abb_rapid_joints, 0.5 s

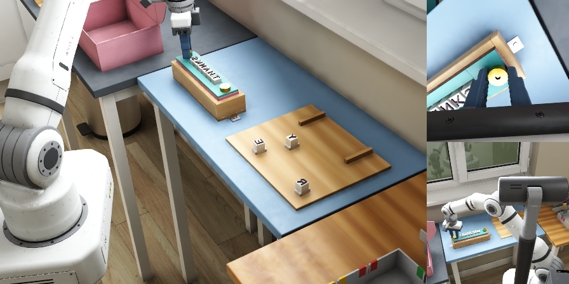R joints -61 42 81 -1 57 67, 361 548 80, 1 0 -100, 10 99 0, 24. Torso joints 434. Camera 398 -949 877, 0 81 -59, 99 -7 -9
MoveAbsJ [-61.4,42.1,81.4,-0.6,56.6,67.5], vmax, fine, tool0;
g_MoveTo 24.4;
Set_torso [434.1];

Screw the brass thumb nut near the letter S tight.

MoveAbsJ [-61.4,42.1,81.4,-0.6,56.5,68.0], vmax, fine, tool0;
g_MoveTo 39.3;
